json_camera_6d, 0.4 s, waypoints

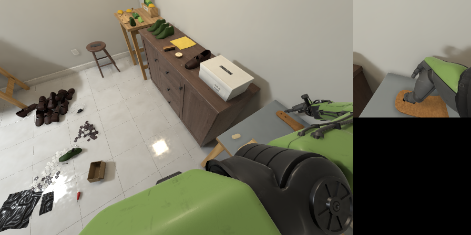R 693 -51 713, -12 16 98, 91 -38 18, 31, tips 15 15 125, 16 79 125, 6 44 74, -10 40 66. Base. Head -22 58. Camera 631, 0 -53 -85
{"arm": {"position": [0.693, -0.051, 0.713], "rotation": [-0.397, -0.913, 0.098, 0.909, -0.376, 0.177], "gripper": 0.031, "thumb": [0.015, 0.015, 0.125], "index": [0.016, 0.079, 0.125], "middle": [0.006, 0.044, 0.074], "ring": [-0.010, 0.040, 0.066]}, "base": [0.000, 0.000, 0.000], "head": [-0.385, 1.012]}

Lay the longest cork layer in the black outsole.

{"arm": {"position": [0.694, -0.048, 0.665], "rotation": [-0.434, -0.899, 0.053, 0.820, -0.370, 0.436], "gripper": 0.031, "thumb": [0.015, 0.015, 0.125], "index": [0.016, 0.079, 0.125], "middle": [0.006, 0.043, 0.073], "ring": [-0.010, 0.040, 0.065]}, "base": [0.000, 0.000, 0.000], "head": [-0.386, 1.006]}
